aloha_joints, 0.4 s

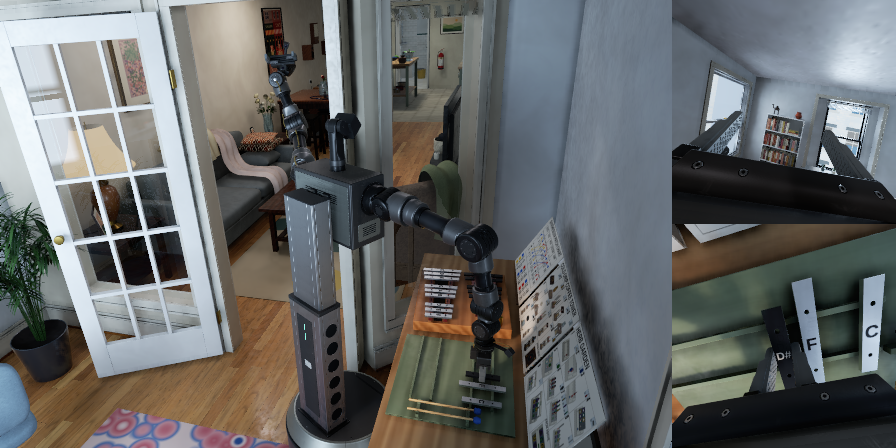R joints 13 90 -98 88 -5 2 -32, 108 -683 38, 0 0 -100, -85 -53 0, 21. L joints 125 50 -4 55 -60 80 139, 176 489 1081, -63 -71 33, -75 66 -3, 110. Torso joints 860. Base. Camera -1086 -1409 1241, 57 71 -40, 76 -64 -6
[2.179, 0.880, -0.067, 0.960, -1.046, 1.399, 2.427, 1.00, 0.230, 1.567, -1.707, 1.528, -0.083, 0.034, -0.567, 0.19, 0.860, 0.000, 0.000, 0.000]

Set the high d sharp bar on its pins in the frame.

[2.183, 0.879, -0.077, 0.956, -1.041, 1.403, 2.427, 1.00, 0.372, 1.763, -1.645, 1.767, -0.289, -0.006, -0.585, 0.11, 0.859, 0.000, 0.000, 0.000]
